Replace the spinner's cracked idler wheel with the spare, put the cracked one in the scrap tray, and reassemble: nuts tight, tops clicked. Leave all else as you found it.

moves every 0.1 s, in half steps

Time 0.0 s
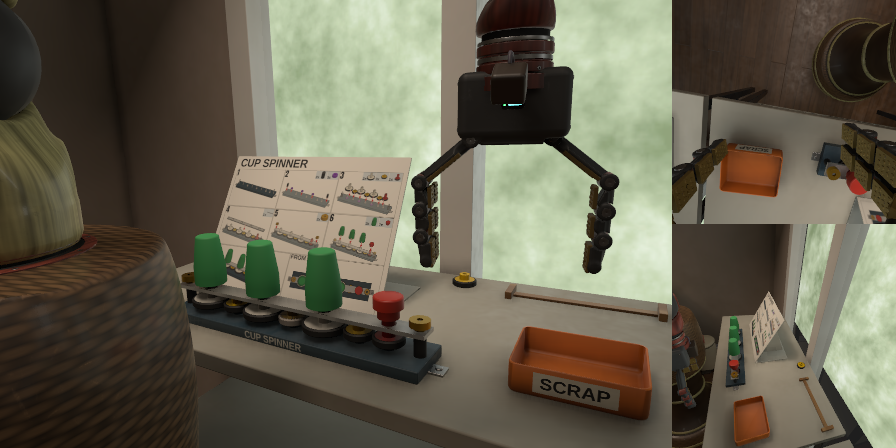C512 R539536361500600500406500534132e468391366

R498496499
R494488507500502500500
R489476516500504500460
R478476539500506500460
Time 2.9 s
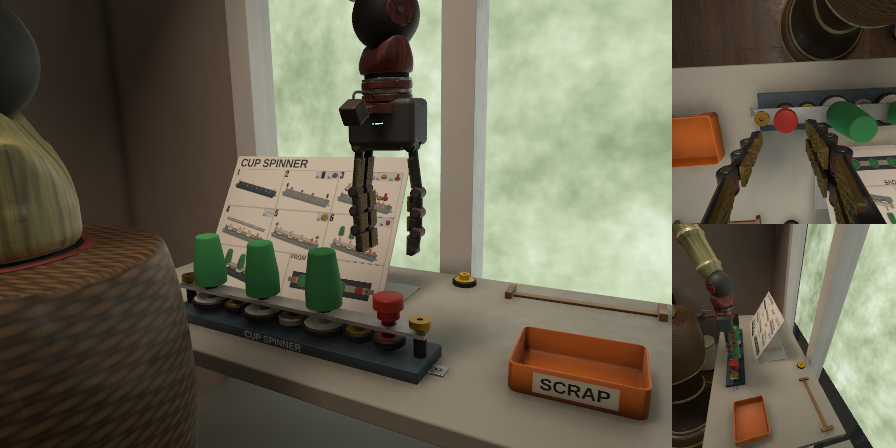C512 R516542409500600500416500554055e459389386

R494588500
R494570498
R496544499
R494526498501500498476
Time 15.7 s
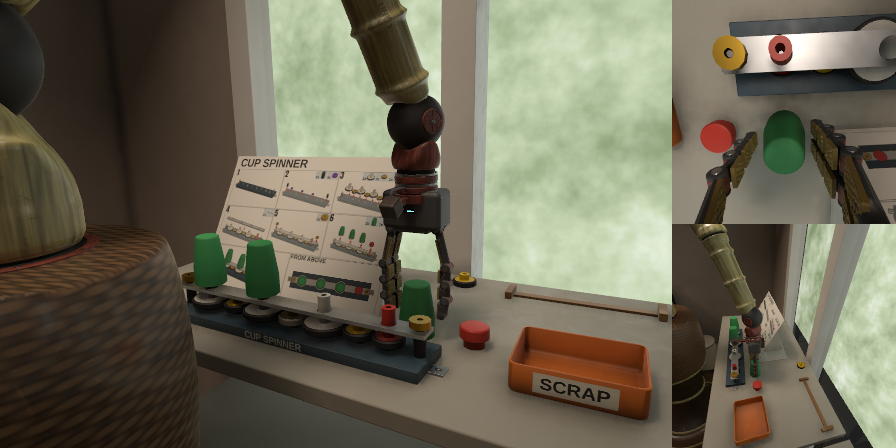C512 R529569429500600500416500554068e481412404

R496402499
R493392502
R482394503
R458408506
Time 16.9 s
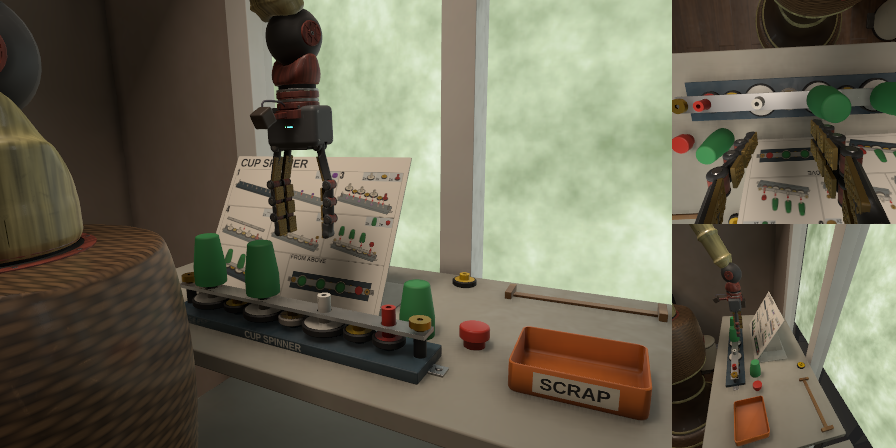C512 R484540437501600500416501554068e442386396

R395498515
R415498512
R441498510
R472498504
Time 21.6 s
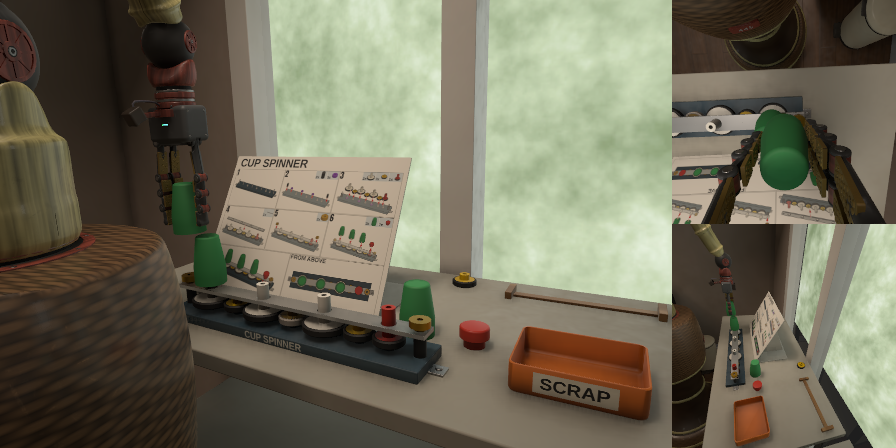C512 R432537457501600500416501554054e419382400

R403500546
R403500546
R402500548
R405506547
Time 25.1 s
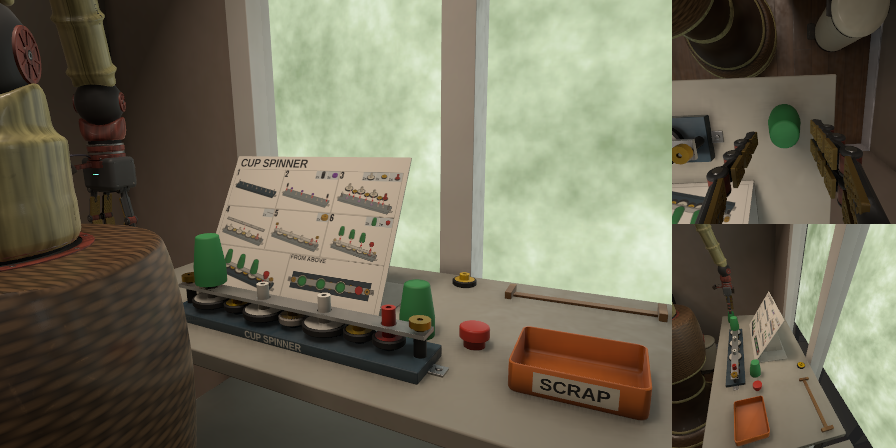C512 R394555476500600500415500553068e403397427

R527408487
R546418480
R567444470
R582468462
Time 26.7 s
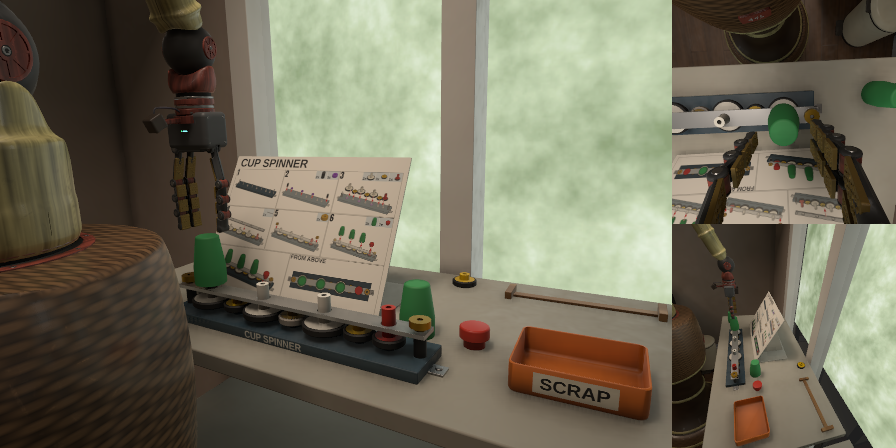C512 R442540455500600500416500554068e424384401

hold
hold
R503514497
R503534497
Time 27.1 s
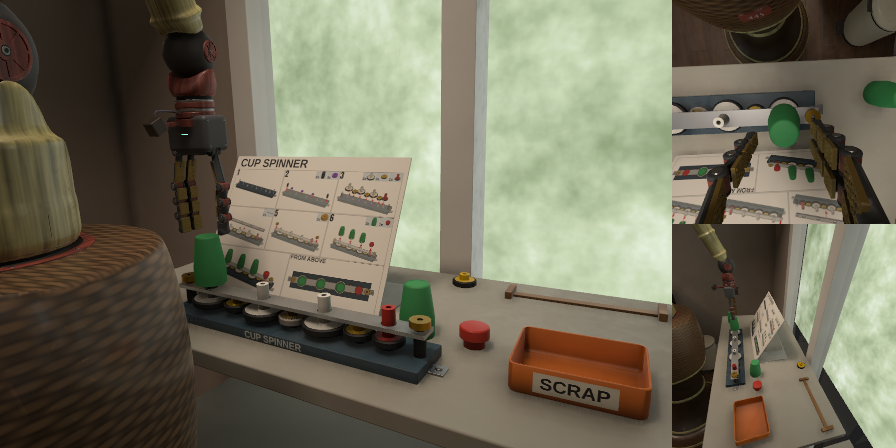C512 R442543455500600500416500554068e424384402

R501556496
R501568496
R501562496
R501546496
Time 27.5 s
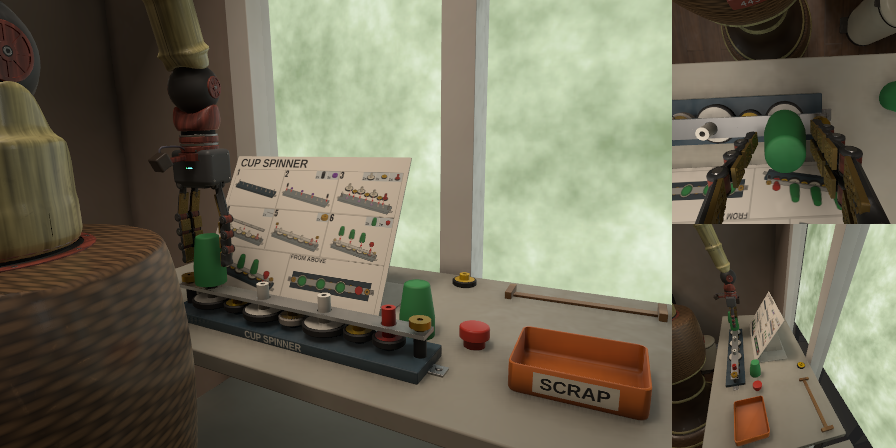C512 R443556455500600500416500554068e428392414

R501528496
R500518494500500500476
R501508496
R501502498
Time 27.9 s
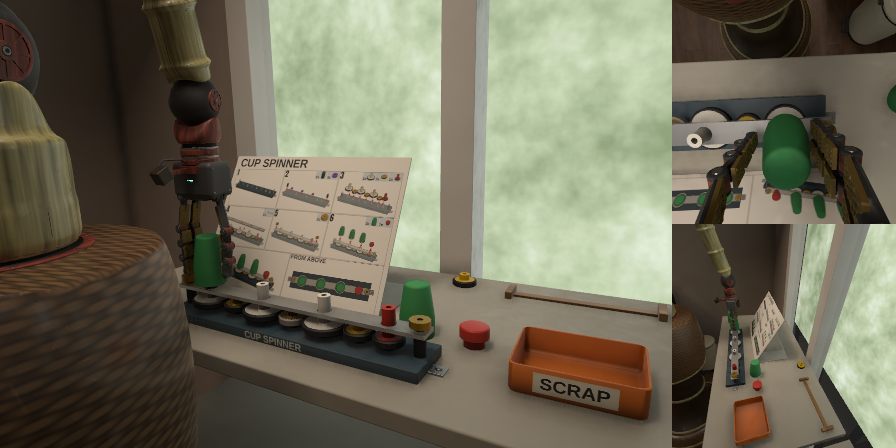C512 R443560455500600500416500554068e430395418

hold
hold
hold
hold
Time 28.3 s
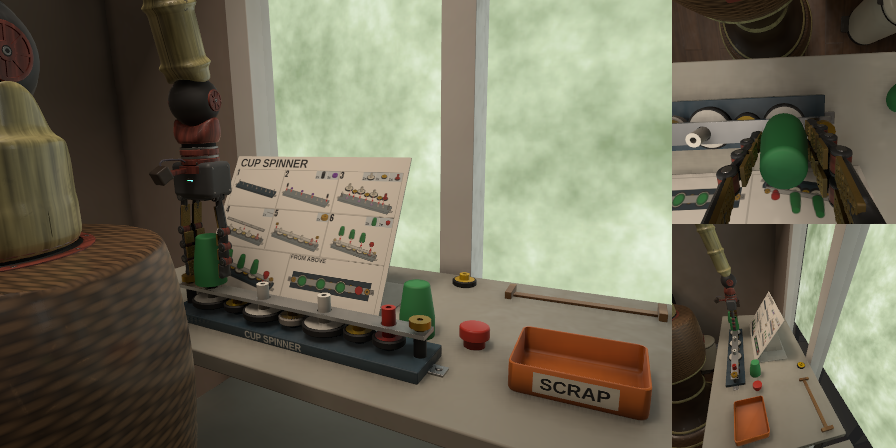C512 R442560455500600500416500554055e430395418

hold
hold
R501492496
R501484496
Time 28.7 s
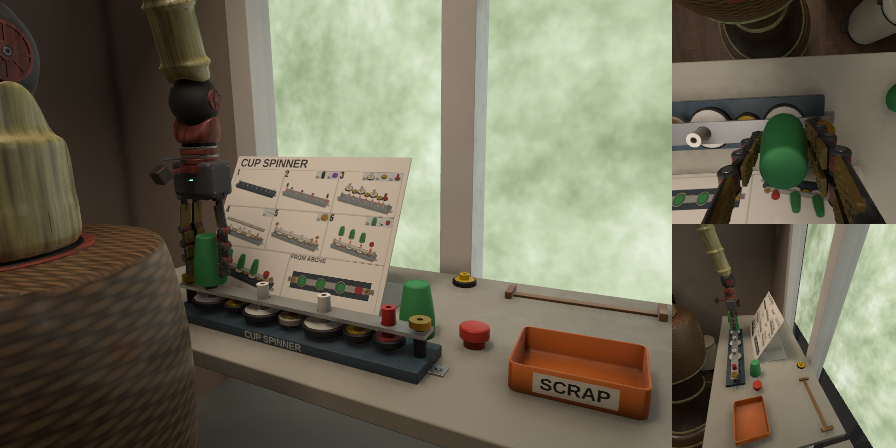C512 R442559455500600500416500554054e430394417

R501480496
R501480496
R503480497
R502476499
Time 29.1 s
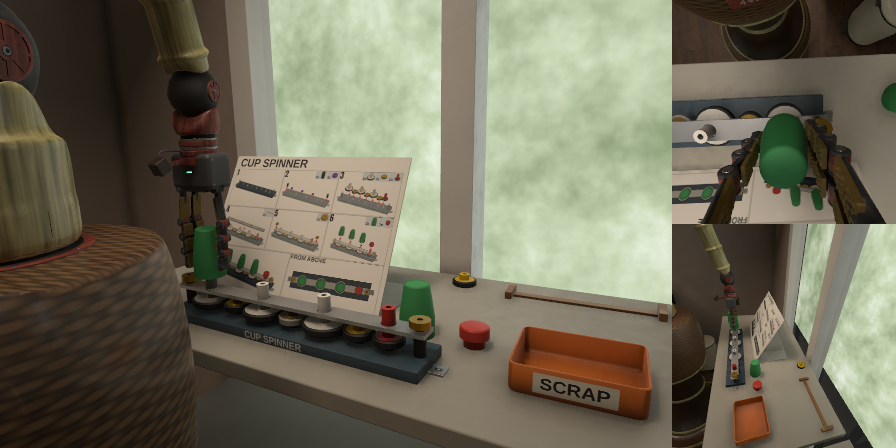C512 R443556455500600500416500554053e429392415

R502462501
R496452505
R476454526
R453464553
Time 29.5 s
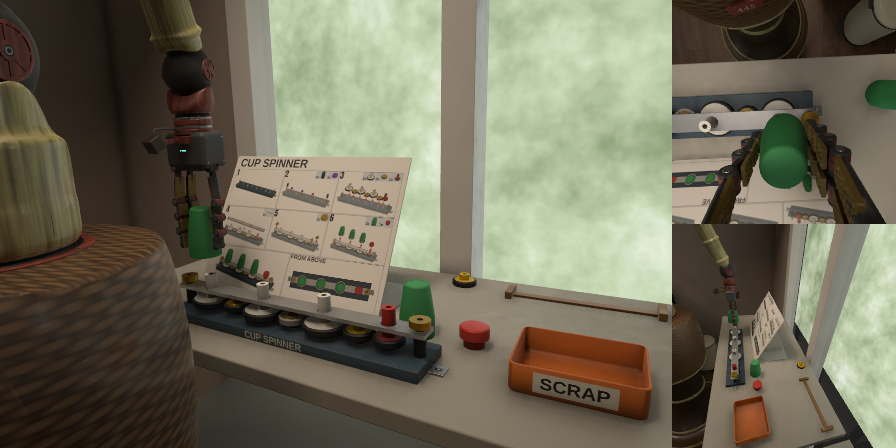C512 R439547459500600500416500554053e425388409

R439478574
R434492581
R432502580
R434510576
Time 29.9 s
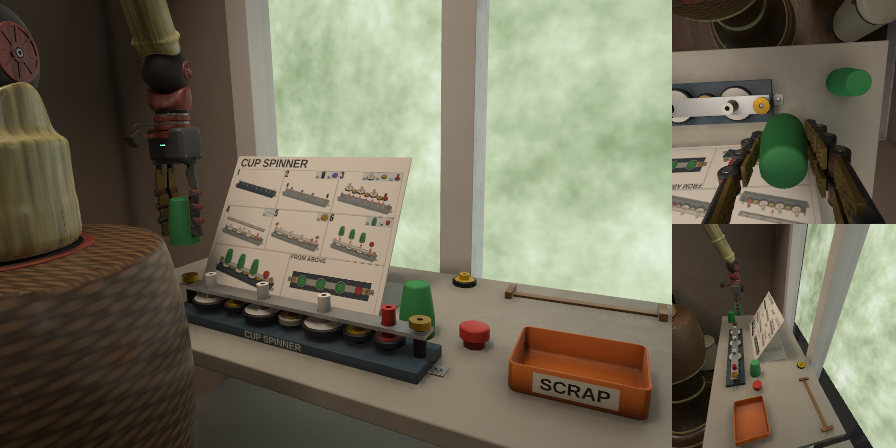C512 R425546476501600499416501554053e419390417

R446536563
R462566545
R481592522
R496600505
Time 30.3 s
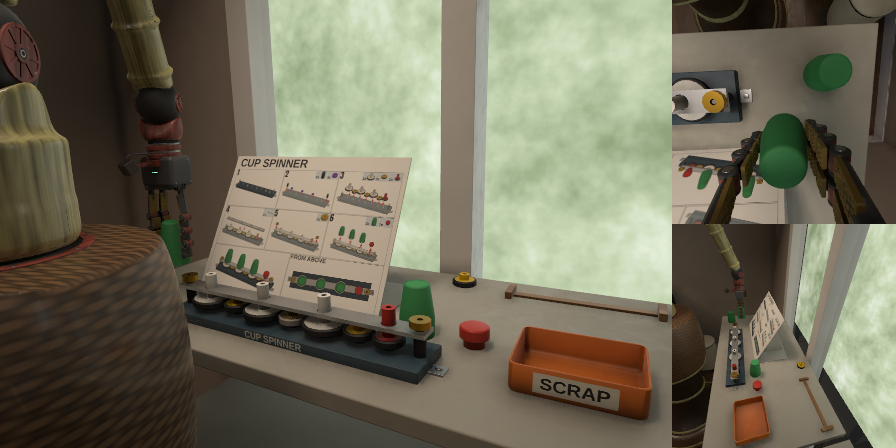C512 R417562485500600499416501554053e415400432

R503588497
R502568494
R502546494
R502528494502500501514
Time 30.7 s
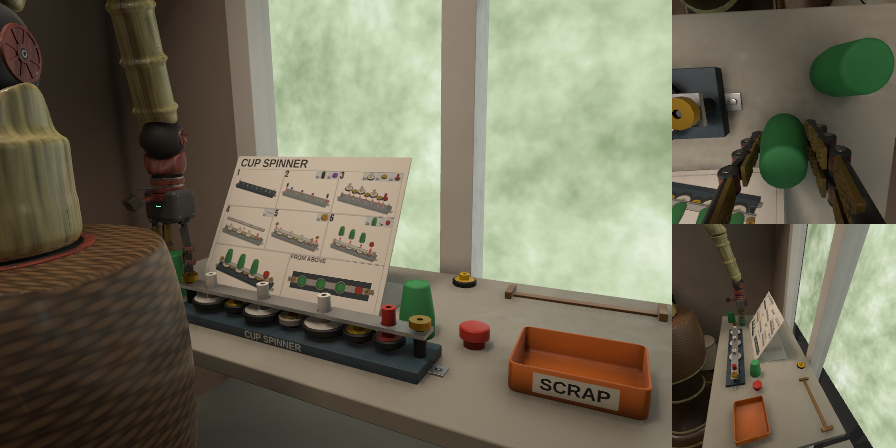C512 R417576485500600500416500554053e416411442

R502510499
hold
hold
R501500498500500500500
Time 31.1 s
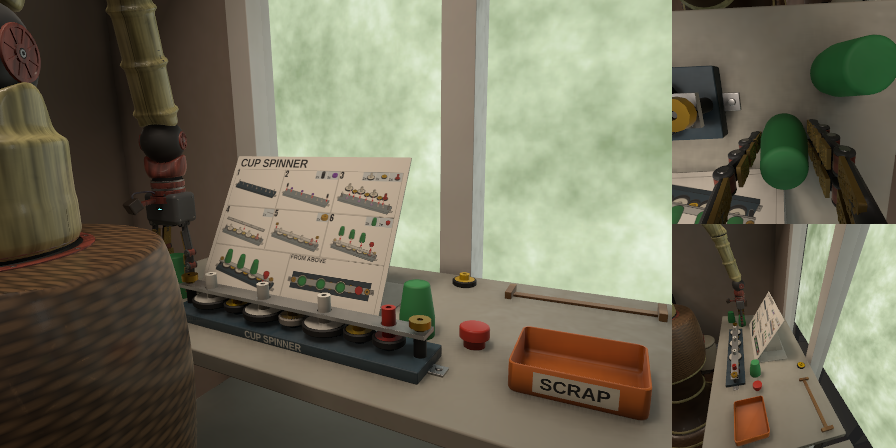C512 R417577485500600500416500554063e416412443

hold
hold
hold
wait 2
R501476498
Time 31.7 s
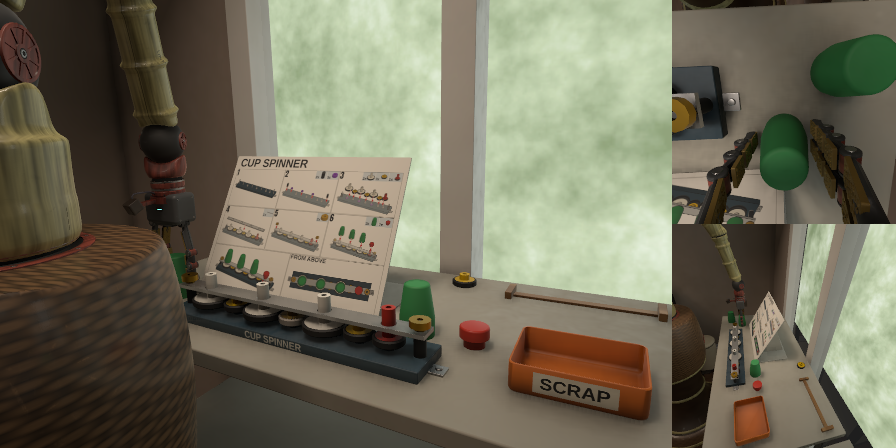C512 R417577485500600500416500554067e416412443

R501450498
R501422498
R501408496500504500500
R503414497500524500500
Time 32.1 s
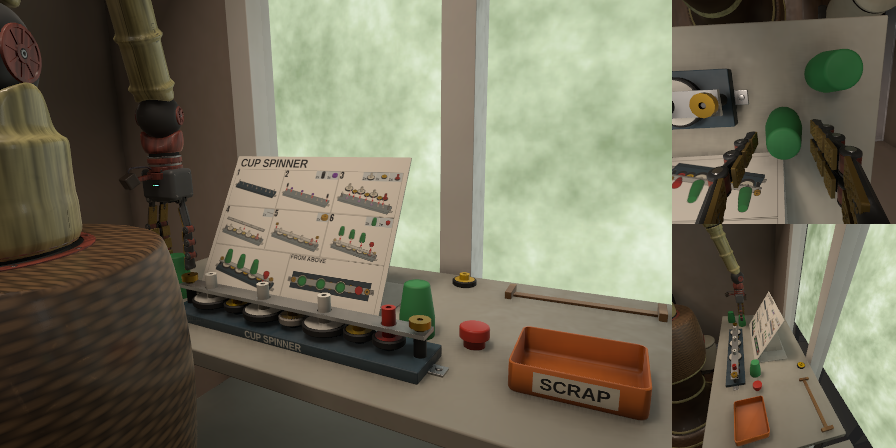C512 R417562485500600501416500555067e415402434

R507434492500550500471
R515458477498576501500
R521474464498594501500
R525486457500602500500
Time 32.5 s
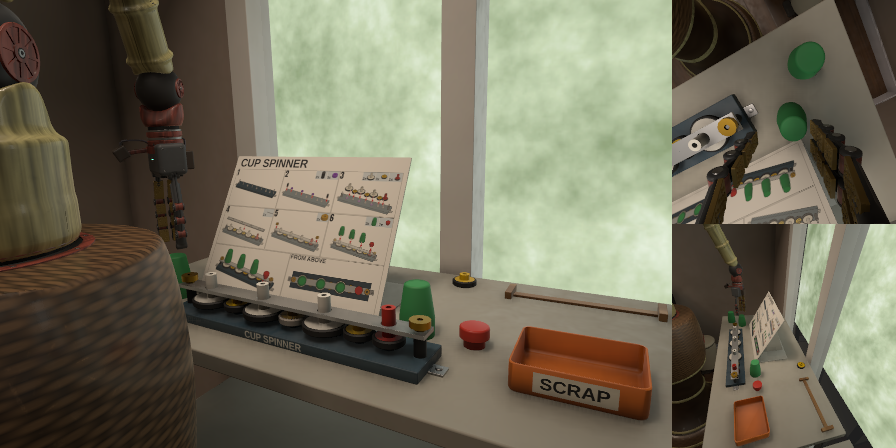C512 R420552481500600500455500589066e417395425

R527494452500602500500
R527498452500602500500
R528498454498602499500
R528498454498602499500
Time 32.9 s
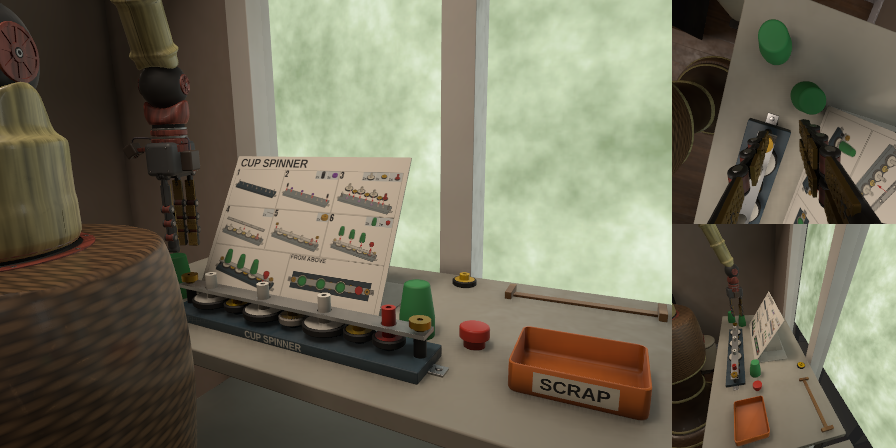C512 R426552471500600500530500595038e419393419

R526500454500602500500
R522514461500602500500
R517528470500598500500
R510542482498572499500
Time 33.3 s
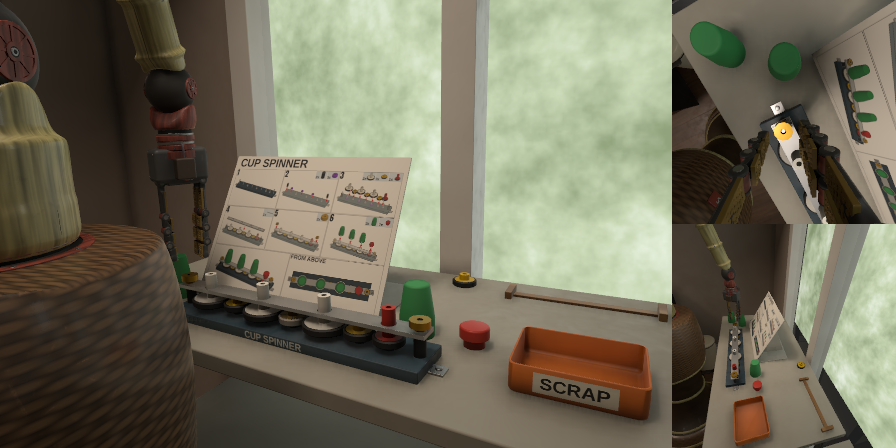C512 R431555463500600500588500548038e422393418

R504544493498544499500
R501536498501522498500
R501522498
R501508496
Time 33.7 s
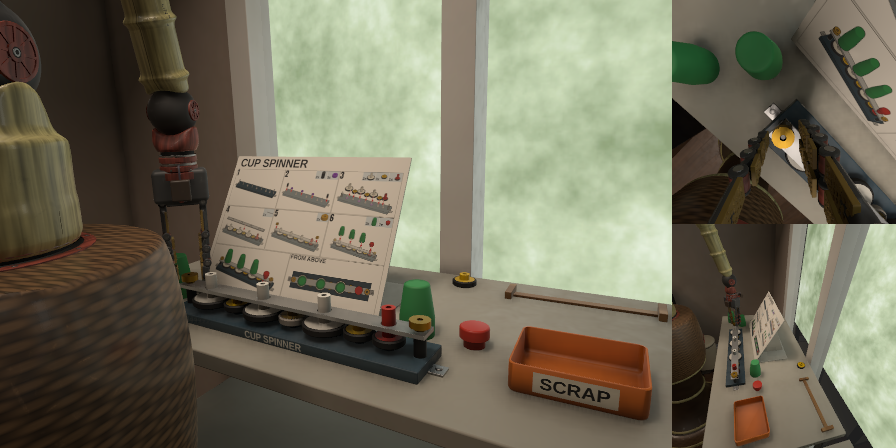C512 R431564463500600500596500529038e423398424

hold
R501496496
hold
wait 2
R499496498500500500482
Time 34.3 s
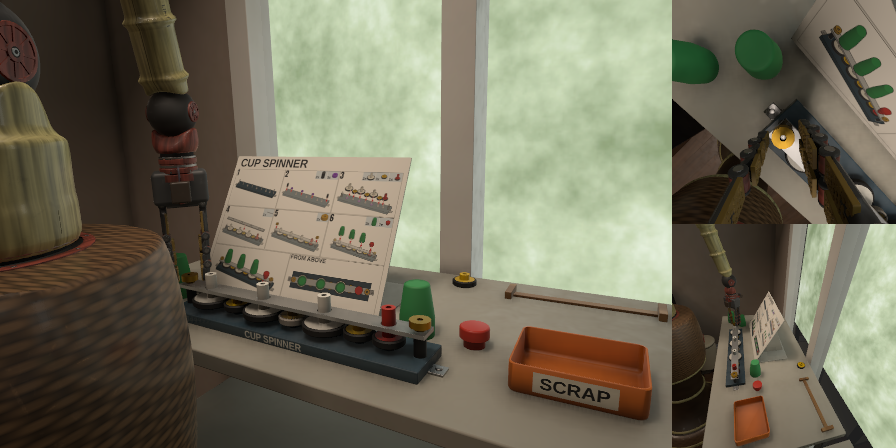C512 R431564462500600500596500529039e423398424

Re505496512
hold
hold
hold
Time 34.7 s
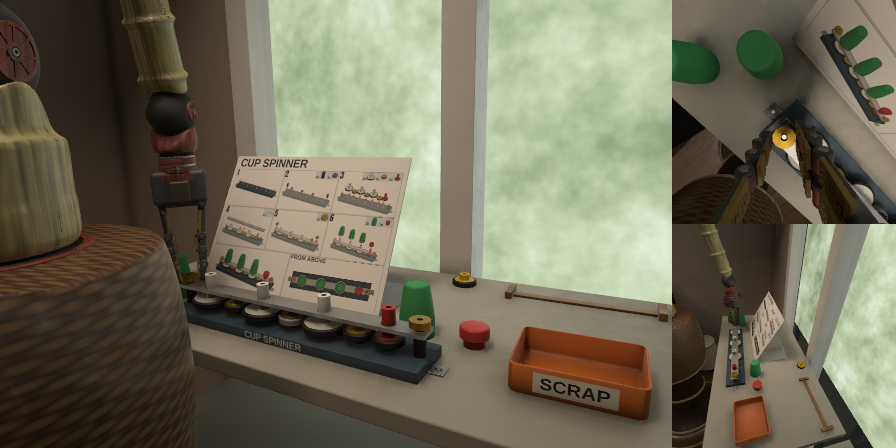C512 R431564462500600500596500529028e423398425

hold
hold
R502496499500500500492
R502496499500492500500
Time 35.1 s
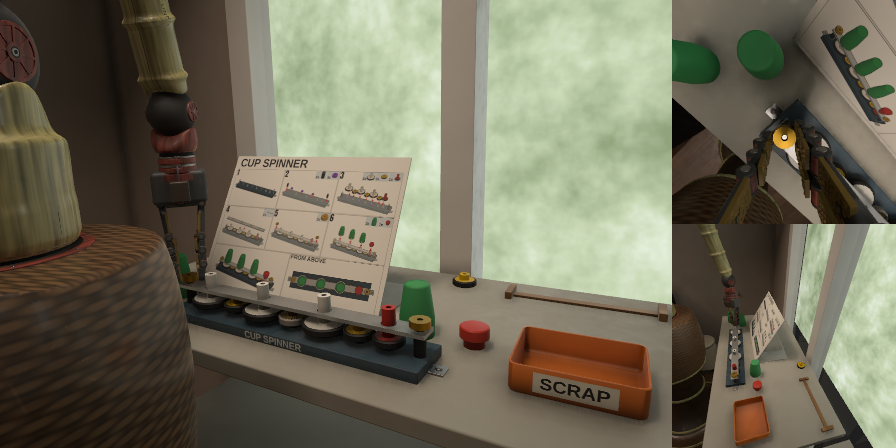C512 R430564462500600500596500529027e423398425

R502496499500450500500
R502496499500404500500
R502496499500384500500
R502496499500380500500
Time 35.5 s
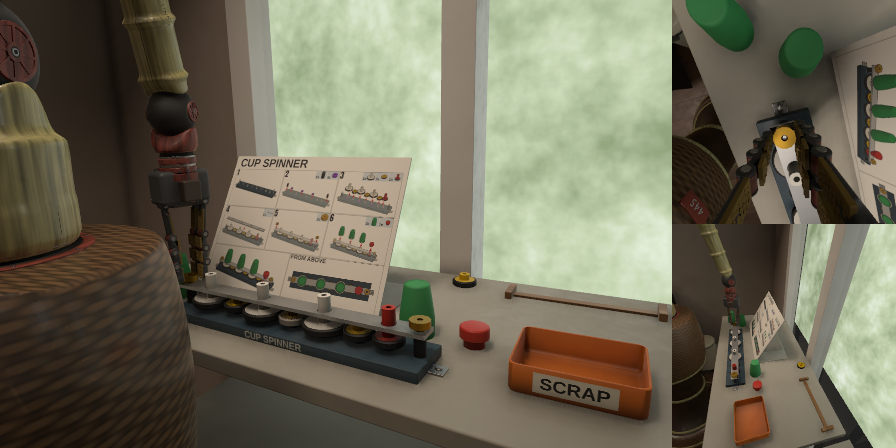C512 R431564462500600500564500577027e423398425

R501496498500380500500
R501496498500380500500
R501496498500380500500
R501496498500382500500
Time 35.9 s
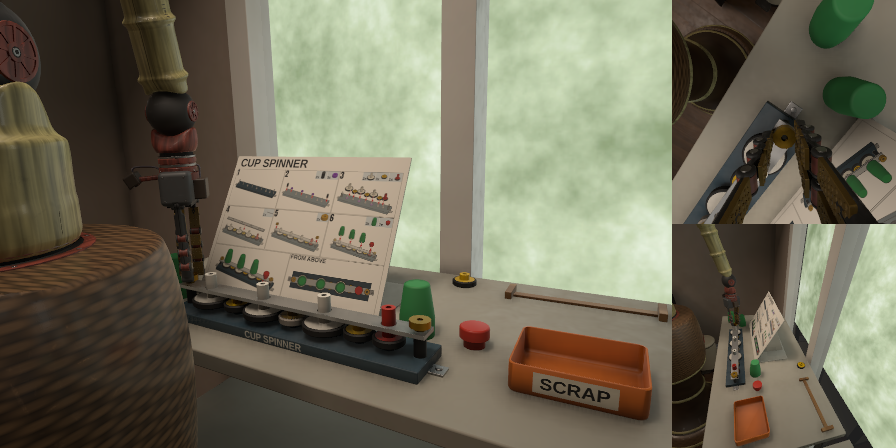C512 R431564462501600500480500598027e423398425

R501496498500382500500
R501496498500380500500
R499496498500380500500
R499496496500380500500
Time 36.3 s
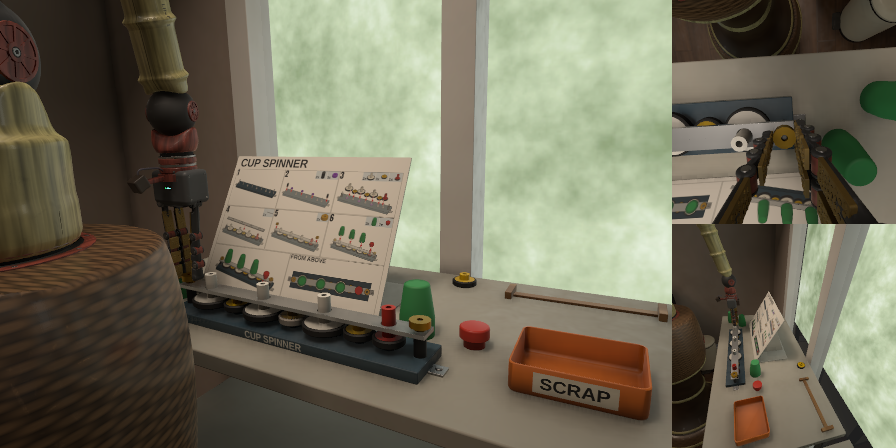C512 R431564463500600500411500546027e423398425

R499496496500380500500
R499496496500382500500
R499496496498382499500
R499496496498380499500
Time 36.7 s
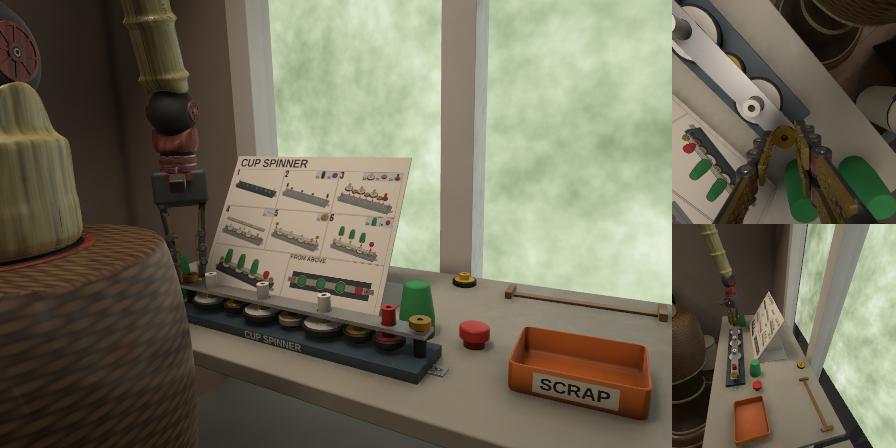C512 R431564463500600500408500460027e423398425

R502496494500380500500
R502496494500380500500
R502496494500380500500
R502496494500382500500
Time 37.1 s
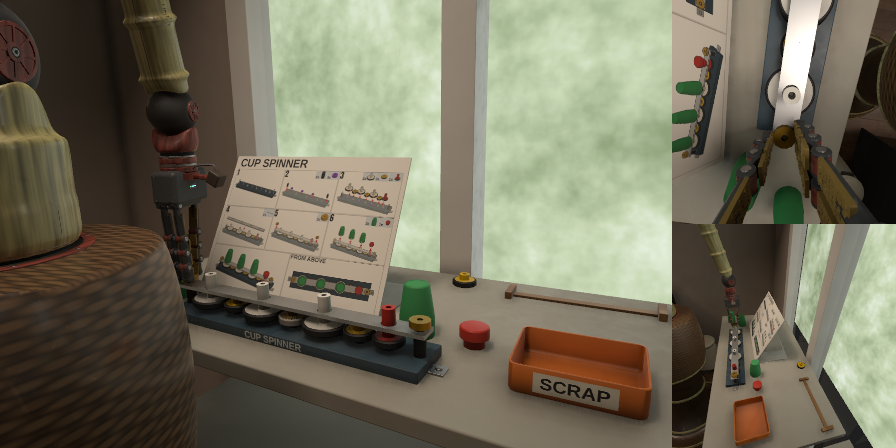C512 R431564463500600500474500403027e424398424

R502496494500382500500
R502496494501380498500
R502496494501380498500
R503496497500388500510
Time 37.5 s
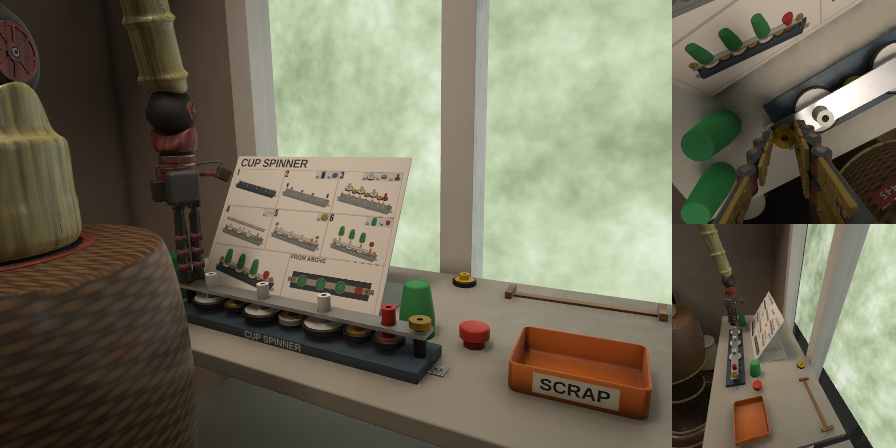C512 R430564463500600500559500419027e423398424

R503496497500430500509
hold
hold
R503496497500500500500
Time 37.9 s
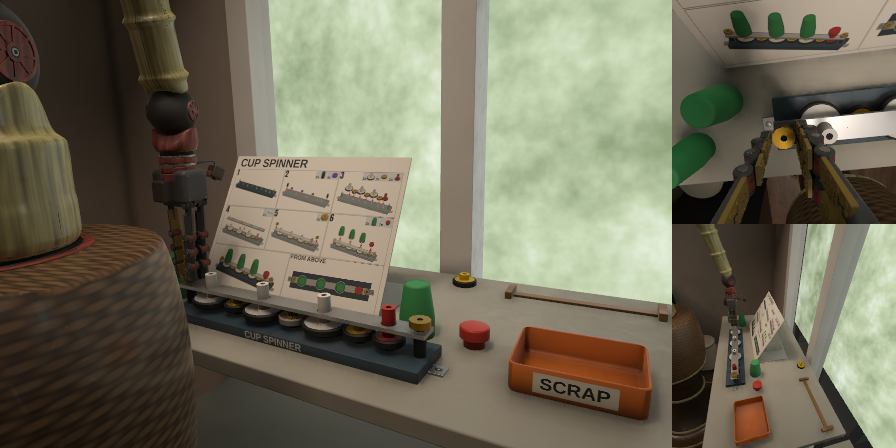C512 R431563462500600500581500441035e424398424

hold
hold
hold
R501498498500550500500
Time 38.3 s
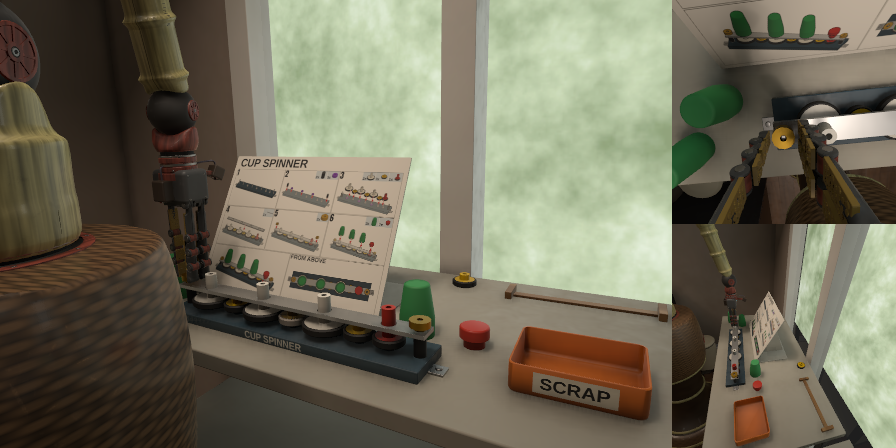C512 R431563462500600500578500438036e424398424

R501498498500598500500
R501496498500616500500
R501496498500616500500
R501498496500616500500
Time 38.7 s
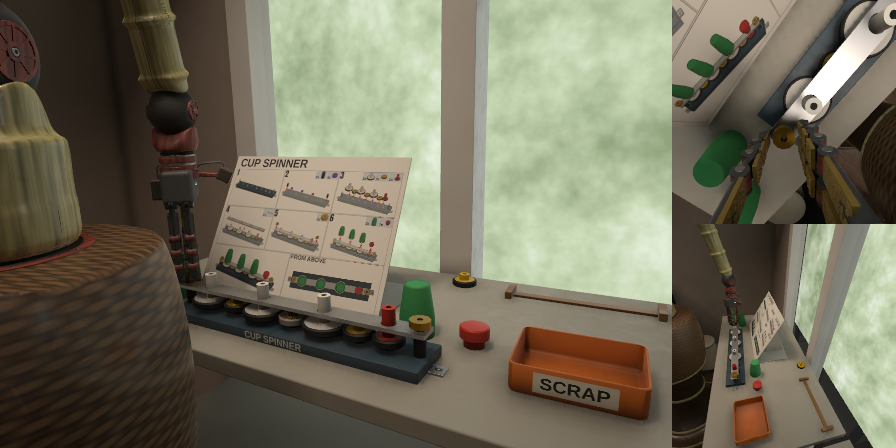C512 R431563462500600500504500400036e423398424

R501498496500616500500
R501496498500616500500
R501496498500618500500
R501498498500618500500
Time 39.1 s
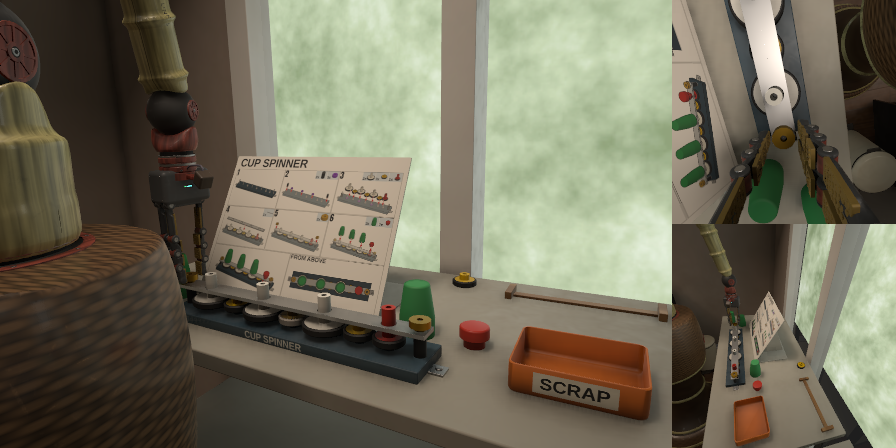C512 R431563462500600500426500433036e423398424

R501498498500616500500
R501496498500616500500
R501496498502616501500
R501496498502616501500
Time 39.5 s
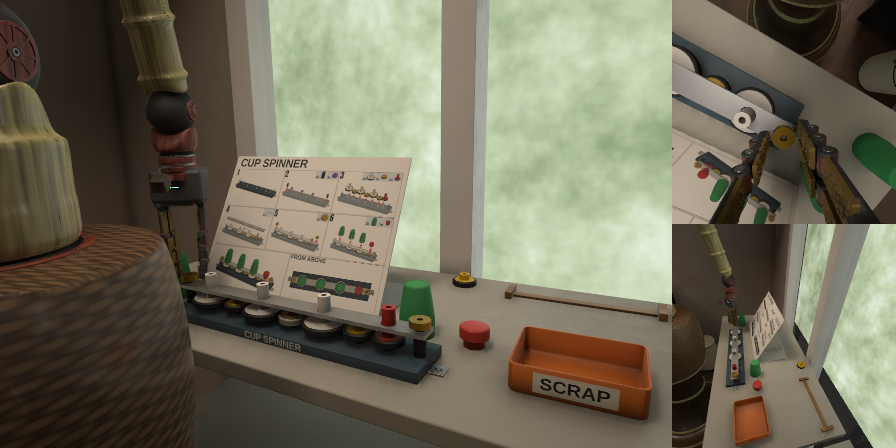C512 R430563462500600500401500513036e423398424

R501498496500618500500
R501498498500618500500
R501498498500616500500
R501496498500616500500
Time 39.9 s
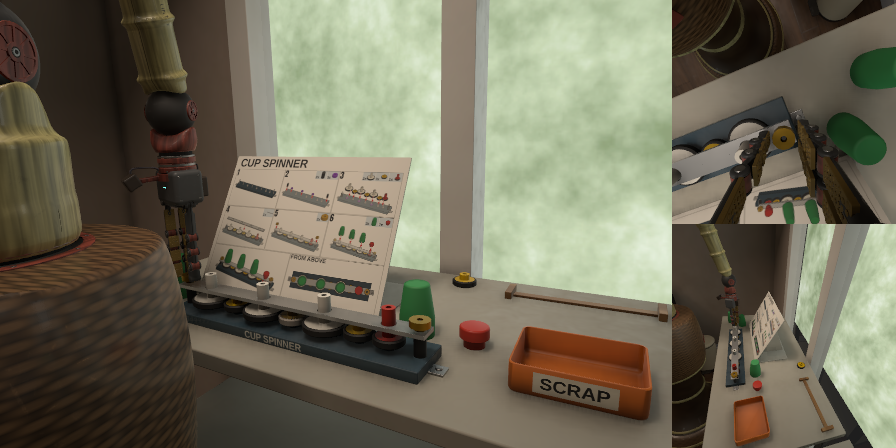C512 R430564462501600500447500585036e423398424

R501496498500616500500
R501496498502616501500
R501498496502616501500
R501498496499618502500
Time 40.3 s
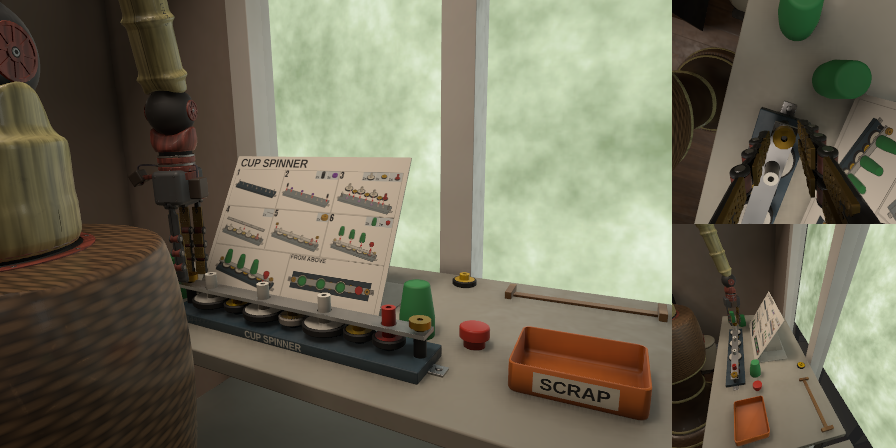C512 R430563462500600500531500595036e423398424

R501498498499618502500
R501496498500616500500
R501496498500608500487
R501496498500568500500
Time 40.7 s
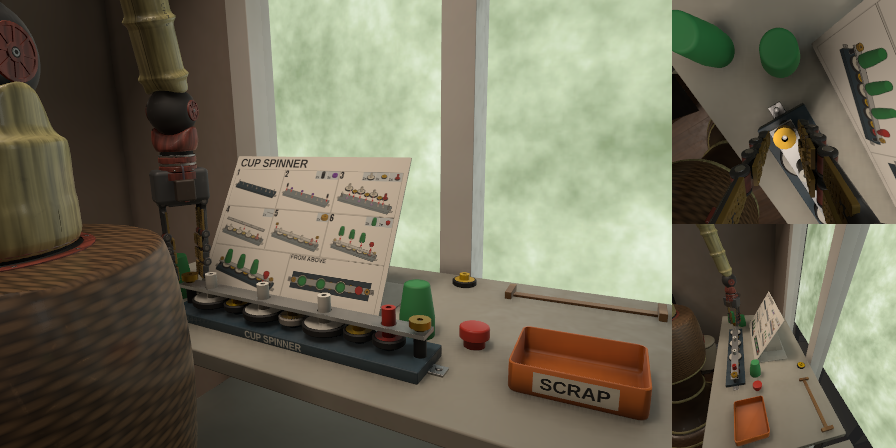C512 R430563462500600500590500543036e423398424

R501498498500524500500
hold
hold
hold
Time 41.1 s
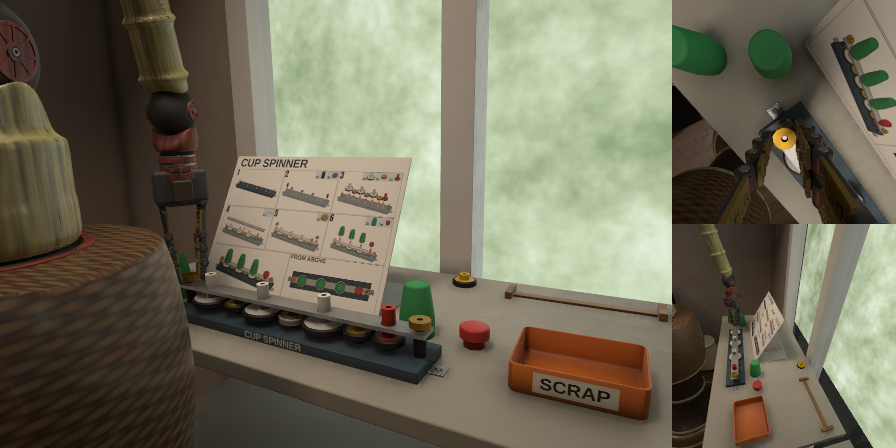C512 R431564463500600500592500539028e423398424

hold
hold
hold
R499496496500500500495
R499496496500492500500
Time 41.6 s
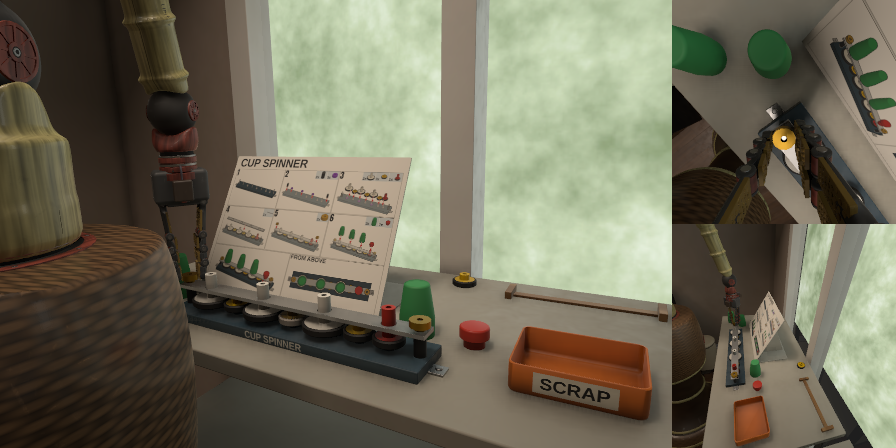C512 R431564463500600500592500540027e423398424

R499496496500452500500
R499496496500408500500
R499496496500386500500
R501496496500382500500
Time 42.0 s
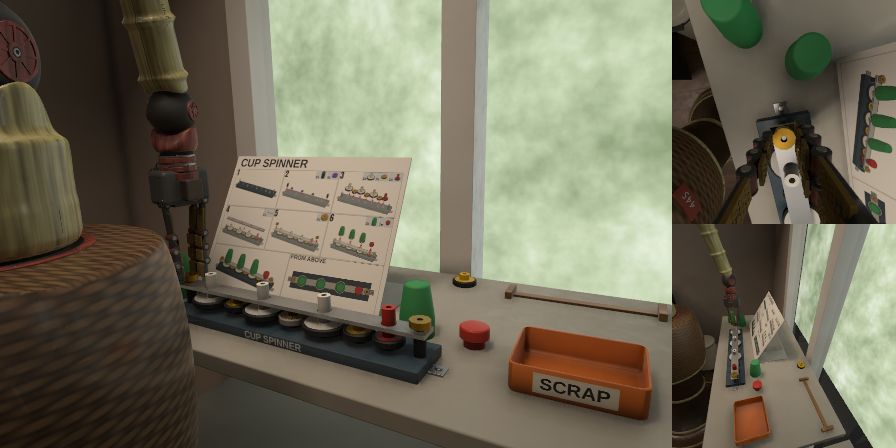C512 R430563463500600500557500582027e423398424

R501496496500382500500
R501496496500382500500
R501496496500384500500
R501496498500384500500
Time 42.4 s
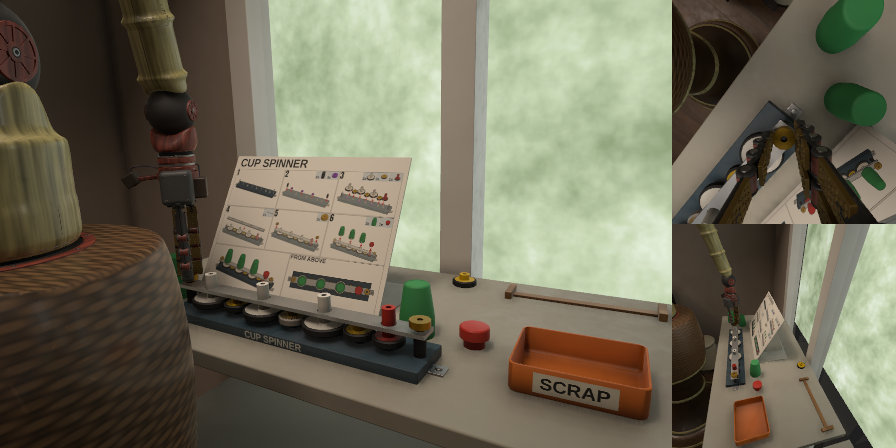C512 R430563462500600500473500596027e423398424

R501496498500382500500
R501496498500382500500
R501496498500384500500
R501496498500384500500
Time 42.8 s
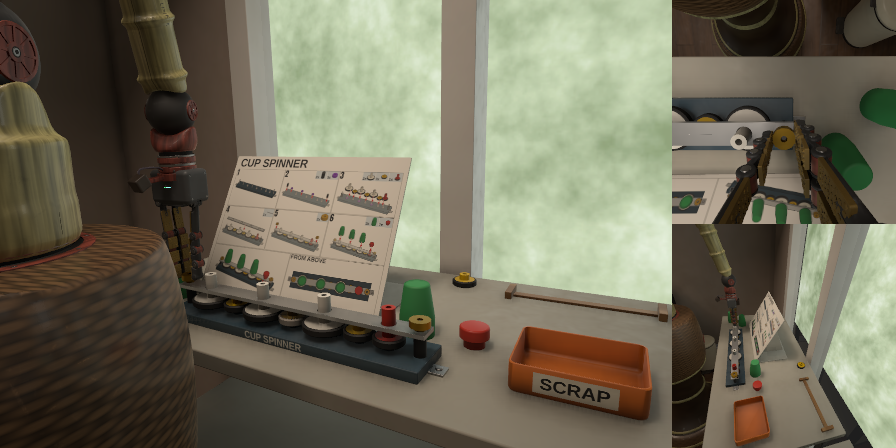C512 R431563462500600500409500541027e423398424

R501496498500382500500
R500496500500382500500
R500496500500384500500
R498496499500384500500
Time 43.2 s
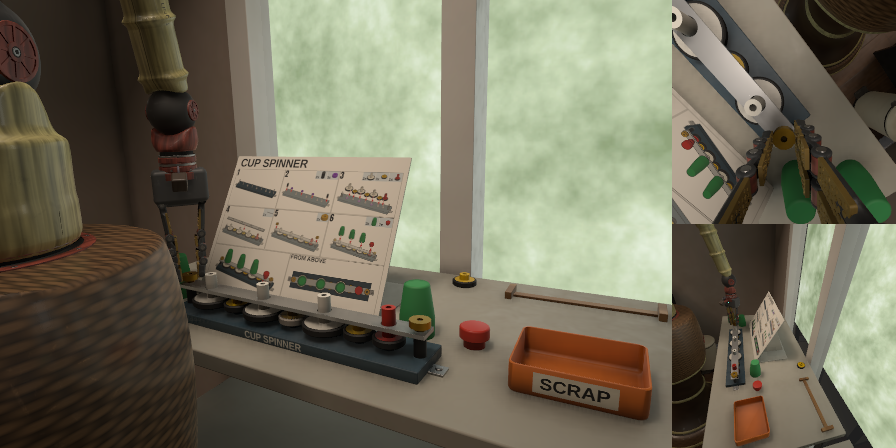C512 R431563462500600500410500456027e423398424

R498496499500384500500
R498496499500384500500
R499496498500382500500
R499496498500382500500
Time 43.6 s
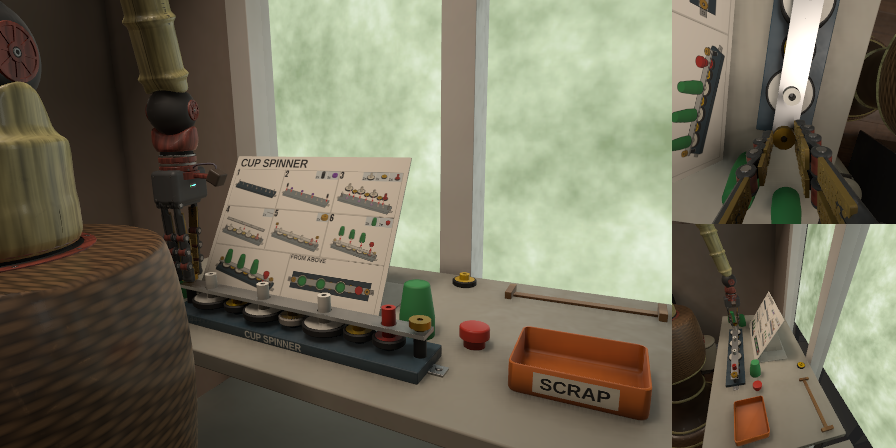C512 R431563462500600500466500406027e423398424

R499496498500384500500
R497496497500384500500
R497496497499382502500
R497496497499390502510
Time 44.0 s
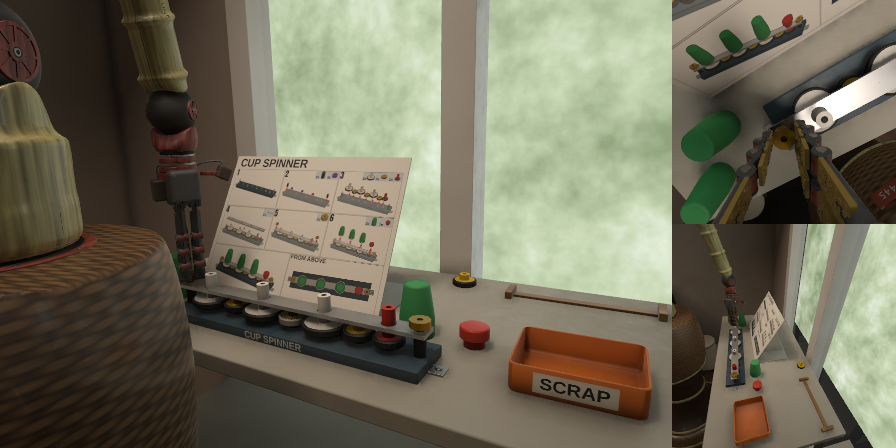C512 R431563463500600500559500420027e423398424

R499496498500432500509
R499496496500476500500
hold
hold
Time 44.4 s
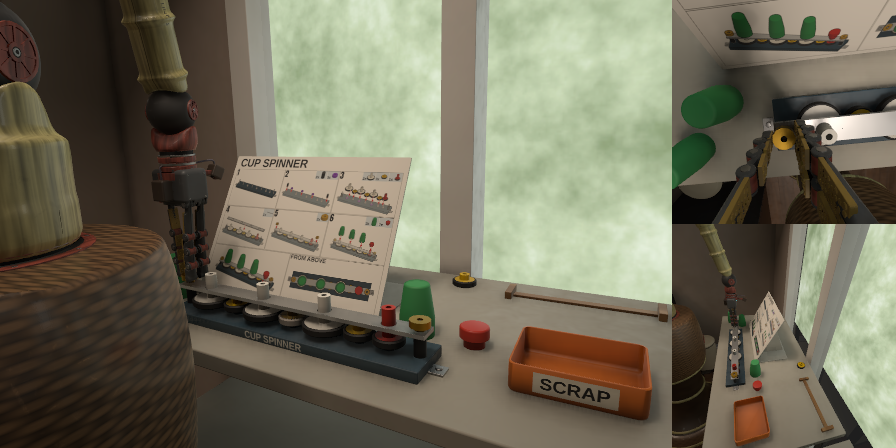C512 R431563462500600500581499441029e423398423

R499496498
hold
hold
hold
